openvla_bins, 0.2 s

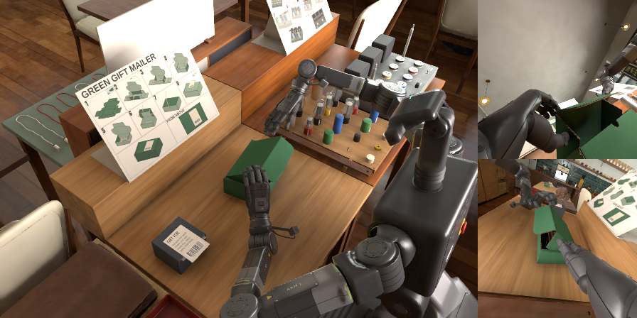R 195 -111 1506, 13 86 49, -81 38 -46, 31, tips 56 104 74, 27 144 97, 5 155 99, -17 145 98, -40 123 85. L 54 56 1291, -20 -56 81, -8 83 55, 42, tips 16 -19 125, 21 -75 126, 4 -75 125, -12 -76 122, -27 -78 109. Base. Camera 1858, 0 -71 -70

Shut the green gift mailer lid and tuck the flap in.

105 124 117 97 147 121 79 128 128 128 128 128 128 128 127 129 128 128 128 128 128 128 128 128 128 128 128 128 105 127 128 127 128 128 128 128 128 128 128 128 128 128 128 128 128 128 128
